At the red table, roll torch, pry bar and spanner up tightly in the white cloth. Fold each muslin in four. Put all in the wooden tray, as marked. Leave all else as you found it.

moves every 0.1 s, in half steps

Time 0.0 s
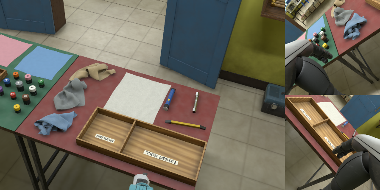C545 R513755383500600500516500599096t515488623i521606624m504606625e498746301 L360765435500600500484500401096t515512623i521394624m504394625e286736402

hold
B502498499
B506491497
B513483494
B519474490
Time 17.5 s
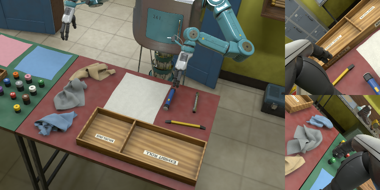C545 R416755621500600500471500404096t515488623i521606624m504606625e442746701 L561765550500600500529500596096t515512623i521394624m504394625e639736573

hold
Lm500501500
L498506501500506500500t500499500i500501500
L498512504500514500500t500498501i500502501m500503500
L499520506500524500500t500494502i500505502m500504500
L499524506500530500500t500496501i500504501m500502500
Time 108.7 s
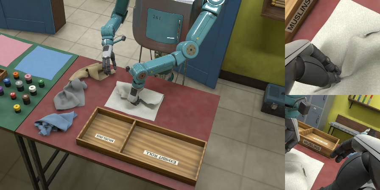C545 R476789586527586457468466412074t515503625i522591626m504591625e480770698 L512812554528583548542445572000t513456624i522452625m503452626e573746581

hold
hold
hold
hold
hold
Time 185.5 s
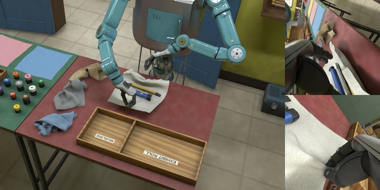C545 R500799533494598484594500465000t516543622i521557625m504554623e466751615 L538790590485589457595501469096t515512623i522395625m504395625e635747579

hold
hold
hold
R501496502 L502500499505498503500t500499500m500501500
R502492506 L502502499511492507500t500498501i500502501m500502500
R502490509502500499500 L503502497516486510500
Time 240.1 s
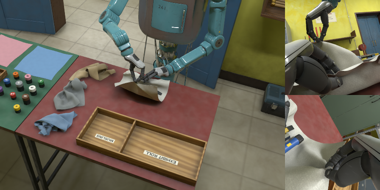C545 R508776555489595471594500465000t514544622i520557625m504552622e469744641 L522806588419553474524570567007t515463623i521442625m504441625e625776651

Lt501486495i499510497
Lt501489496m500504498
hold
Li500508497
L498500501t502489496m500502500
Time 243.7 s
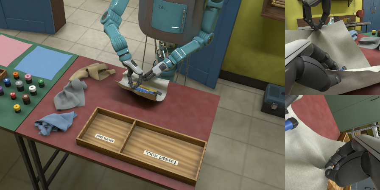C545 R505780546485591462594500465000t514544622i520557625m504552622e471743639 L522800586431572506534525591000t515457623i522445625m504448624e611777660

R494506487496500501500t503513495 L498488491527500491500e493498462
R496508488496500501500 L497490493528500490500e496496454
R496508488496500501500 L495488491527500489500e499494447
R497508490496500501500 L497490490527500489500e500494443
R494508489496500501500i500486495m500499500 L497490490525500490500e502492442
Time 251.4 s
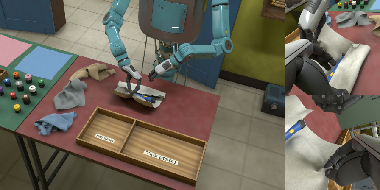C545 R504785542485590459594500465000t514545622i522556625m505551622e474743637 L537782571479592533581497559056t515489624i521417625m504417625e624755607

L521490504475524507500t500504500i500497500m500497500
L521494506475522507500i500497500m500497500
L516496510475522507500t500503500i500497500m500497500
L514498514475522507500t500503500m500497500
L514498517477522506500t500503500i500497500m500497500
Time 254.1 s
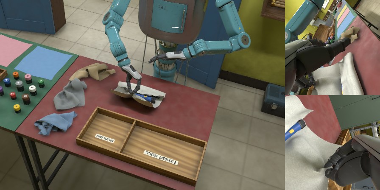C545 R504785542485590459594500465000t514545622i522557625m505551622e474743637 L549781583464591479593533484042t573415586i526362603m504353608e651755619

Lt482471481i501492492m500489490
Lt489490493m500496496
Lt495496498
L493514495t496498500
L485532491503500500500
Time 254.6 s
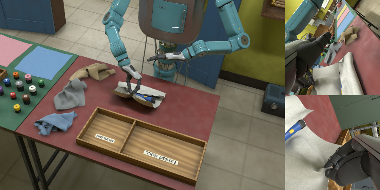C545 R504785542485590459594500465000t514545622i522557625m505551622e474743637 L548783583464591479593533484030t556396575i527357597m504347602e650755619

L479548486508502501500t499500500
L474558480510504502500
L470566478510504502500
L468570480511504501500
L468568480511504501500
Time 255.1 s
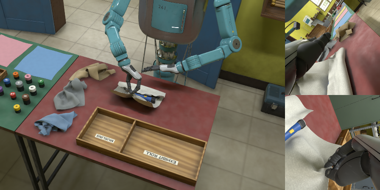C545 R504785542485590459594500465000t514545622i522557625m505551622e474743637 L540799578462592490592536484030t555396574i527357597m504347602e640759617

L468568480511502501500
L470564478511502501500
L471556477511502501500
L476546476511500501500
L478540479511500501500
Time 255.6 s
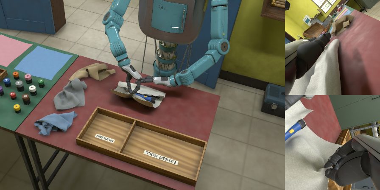C545 R504785542485590459594500465000t514545622i522557625m505551622e474743637 L532814572460592500591539487030t556396574i527357597m504347602e623762615

L481534482510500502500
L483526485507500502500
L490518490504500499500
hold
hold
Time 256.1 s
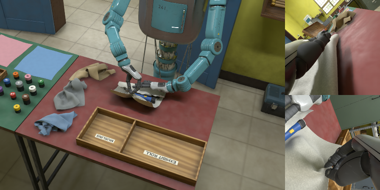C545 R504785542485590459594500465000t514545622i522557625m505551622e474743637 L529819570460591505591541488030t556396574i527357597m504347602e612761612

hold
hold
L500502500
L500504500
L500506500503500500500
L500508500
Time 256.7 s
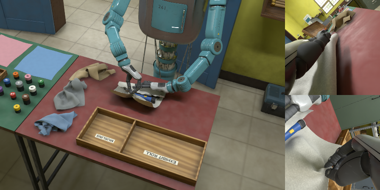C545 R504785542485590459594500465000t514545622i522557625m505551622e474743637 L530820570460591506591541489030t556396574i527357597m504347602e612761612

L500508500503500500500
L499508498502500499500
L499508498502498499500
L500508500502498499500
L500508500502500499500
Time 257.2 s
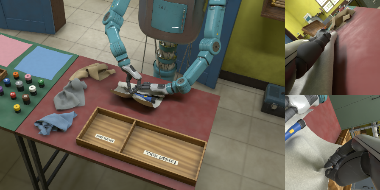C545 R504785542485590459594500465000t514545622i522557625m505551622e474743637 L529822570460591507591540490030t556396574i527357597m504347602e610760612

L500506500
hold
hold
hold
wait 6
L497502500502498499500
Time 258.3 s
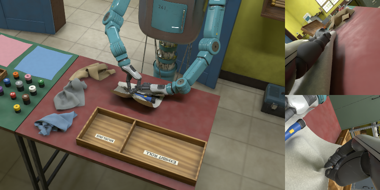C545 R504785542485590459594500465000t514545622i522556625m505551622e474743637 L529823570461592508591540490030t556396574i527357597m504347602e609760612

hold
L496502495500498500500
L497502493498498501500
L497502493
L498502491498500501500
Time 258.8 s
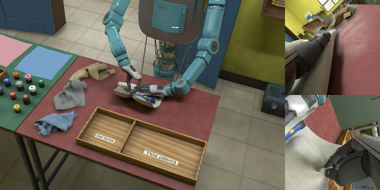C545 R504785542485590459594500465000t514545622i522556625m505551622e474743637 L529824569460592507591540492030t556396574i527357597m505347602e607759612

L498500491
L497498493497500503500
L497496493
L497498493498500501500
L495498491500500503500
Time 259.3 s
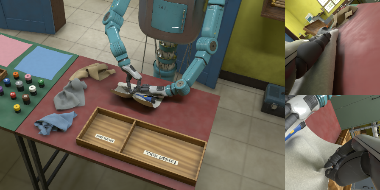C545 R504785542485590459594500465000t514545622i522556625m505551622e474743637 L528823567459591505590542490030t556396574i527357597m505347602e605758611

L495498491500500503500
L497498493
L497500493
L495500491500500503500
L495500491
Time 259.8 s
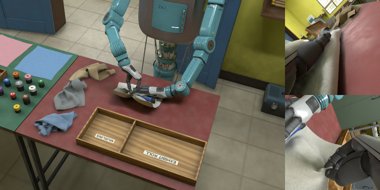C545 R504785542485590459594500465000t514545622i522556625m505551622e474743637 L526823564456590505589544490030t556396574i527357597m505347602e600755609

L496500495
hold
hold
hold
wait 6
R502494509503500497500
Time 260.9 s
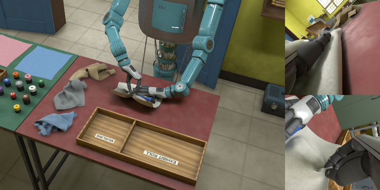C545 R504785542485590459594500465000t514545622i522556625m505551622e474743637 L526823564456590505589544490030t556396574i527357597m504347602e598754608

R507486518507498497500
R507478525515498496500
R510474528518500493500
R510474528519500492500
R509476527518500493500
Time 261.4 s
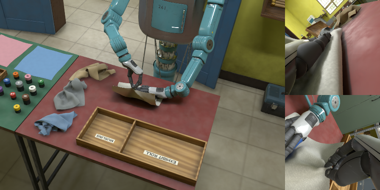C545 R506780549489595470594500466000t514545622i522556625m505551622e472742637 L526823564456590505589544490030t556396574i527357597m504347602e598754608

R509478524516500495500 L500502500
R509482521515500496500
R507486518512500496500 L501500502
R507486515510500497500 L501500502500502500500
R507486515510500497500 L501502502
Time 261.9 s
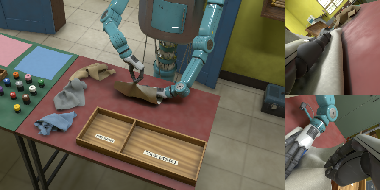C545 R508776555493598482594500466000t514545622i522556625m505551622e471740637 L527823564456590505589544490030t556396574i527356597m505346601e598754608

R507488515512500496500
R504490512509500495500 L501502504501502502500
R504490512507500497500
R503490510507500497500 L503502503500502500500m499502502
R503490510506500498500 L503502503
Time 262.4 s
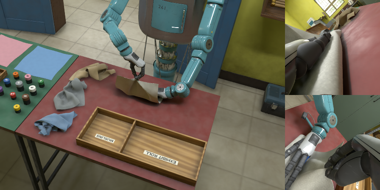C545 R509773559496599490594500466000t514545622i522556625m505551622e471739636 L527823565455589506588545488031t556396574i527356597m505345600e597753607

R503488507506500498500 L503502503500502500500m499503503
R503490507506500498500 L503502503m499503504
R503490507506500498500 L500502503500502500500
R503490507506500498500 L503504503m500504505
R503490507506500498500 L501504504500502497500
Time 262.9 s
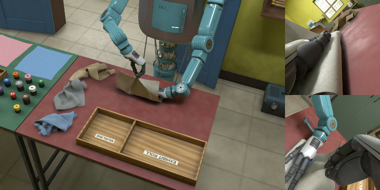C545 R510771561498600495594500466000t514545622i521556625m505551622e471739636 L527823566454589507588547487031t556396574i527356597m504345600e597753607

R502492506 Lm500505506
Lm499505506
R498498501502500499500
hold
hold
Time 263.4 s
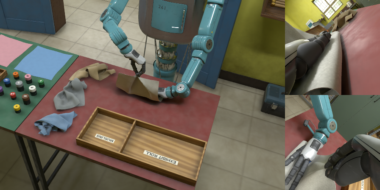C545 R510770562499600497594500466000t514545622i522556625m505551622e471738635 L527823566455589507588546486030t556396574i527356597m504347602e597753607

hold
hold
hold
hold
Lm500503503
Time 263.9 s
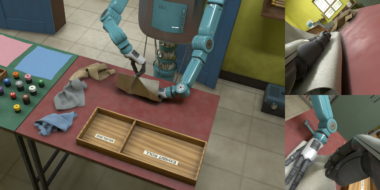C545 R510770562499600497594500466000t514545622i521556625m505551622e471738635 L527823566455589507588546487030t556396574i527356597m504347603e597753607

hold
hold
hold
Lm500503502
R501500502498500501500
R503502507494500502500
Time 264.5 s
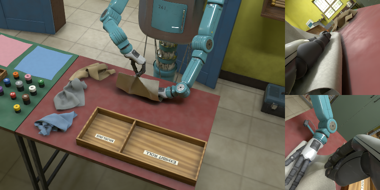C545 R511770562499600496594500466000t514545622i521556625m505551622e471739636 L527823566455589507588546487029t556396574i527356597m504347602e597753607

R507506518491500505500 Lm500502503
R510508525487500506500
R511512530482500507500
R512512534482500507500
R512512537482500507500 Lm501502502
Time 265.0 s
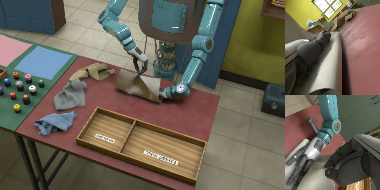C545 R513773568494598483594500466000t514545622i522556625m505551622e466746644 L527823566455589507588546487030t556396574i527356597m504347603e597753607

R512514534482500507500
R512518534482500507500
R512520534482500507500 Lm501501502
R511520532482498507500
R512520531484498505500
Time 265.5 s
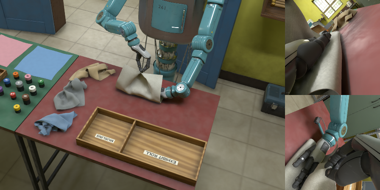C545 R516777576488594467594500466000t514545622i521556625m505551622e462753655 L527823566455589507588546487030t556396574i527356597m504347602e597753607

R511522530482500507500
R511526530482500507500 Lm501501501
R510526528484500505500
R510526525485500504500
R509530524487500506500 Lm501502501
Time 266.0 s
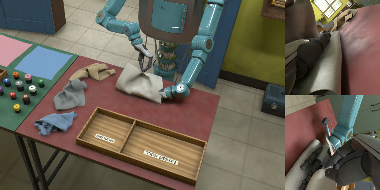C545 R518783583483587453594500466000t514545622i521557625m505551622e461759666 L527823566455589507588545487030t556396574i527356597m505346602e597753607

R509532521487500506500
R508532519487500506500
R505532519487500506500
R504534517487500506500 Lm500501501
R504534515488500504500
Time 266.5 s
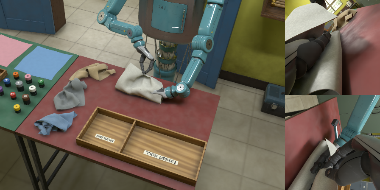C545 R520791588479579443594500466000t514546622i521557625m505551622e462764676 L527823566455589507588545487030t556396574i527356597m505347602e597753607

R506536511490500503500
R503538507493500503500
R502538506493500503500
R502536506491500502500
R502532506491500502500
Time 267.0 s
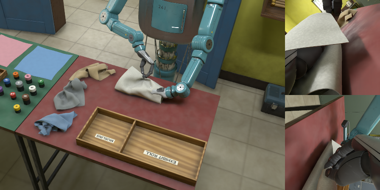C545 R521801590477573436594500466000t514546622i521557625m505551622e465767683 L527823566455589507588545486030t556396574i527356597m505347602e597753607

R502530506494500502500
R502524506495500504500
R501514504 Lm500500502
hold
hold
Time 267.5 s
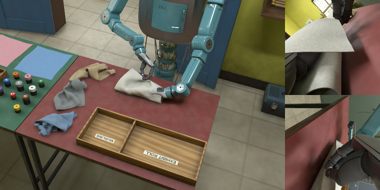C545 R521805591475570433594501466000t514546622i521557625m505551622e466769686 L527824566455589507588545486030t556396574i527356597m505346602e597753607

hold
Lm500501501
L506498498
R499502498 L513498494
R499502498500500497500 L522498492m499501500
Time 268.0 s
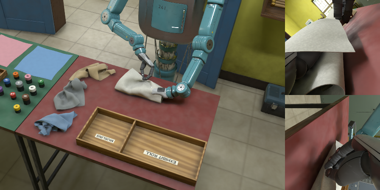C545 R521806591475570434594501466000t514546622i521557625m505551622e466769686 L528823566455589507588545486030t556396574i527356597m505347602e599754607

L527496489500502500500
R498502501 L531496488
R498504501 L533494486
L536496487
R500504500 L536494487m500499500
